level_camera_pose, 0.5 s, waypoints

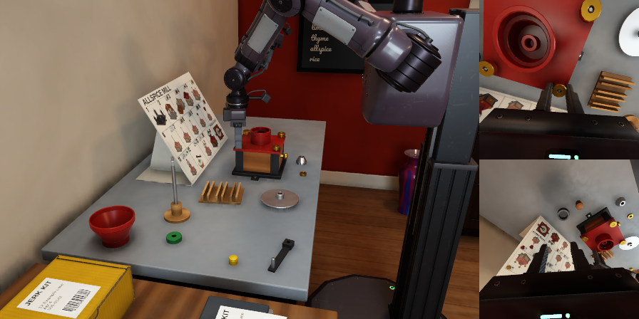R 72 252 1440, -27 95 -15, 65 7 -75, 40. L -8 447 1157, 1 100 0, 1 0 -100, 23. Base. Camera 553, 0 40 92, 100 1 0
R518563610473595485565507425040 L498612539501600500501500400023 B500500500

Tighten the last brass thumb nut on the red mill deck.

L498612539501600500502500400034
